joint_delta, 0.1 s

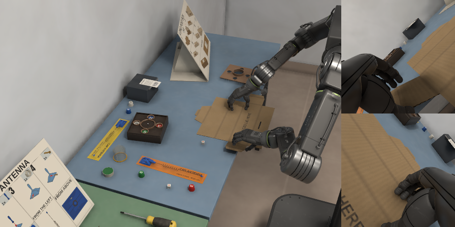R joints 37 44 -79 109 14 -54 59, 439 -109 794, 0 0 -100, 93 36 0, 48, tips 12 9 105, 18 70 105, 3 70 105, -10 70 102, -23 72 92. L joints 13 56 -81 123 -49 -62 100, 357 156 816, 46 -7 -88, -87 14 -47, 40, tips 12 -13 105, 18 -65 105, 4 -65 105, -10 -64 102, -23 -66 92. Torso joints 781. Base. Camera 101 1429 1920, 32 -74 -60, -92 -38 -3

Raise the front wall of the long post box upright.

R492501501498483507509498t505502501i500500500m500500500r500499500l500499500 L451498482526444460503499t500500500i500500501m500500500r500498500l500497500 T499 B500500500
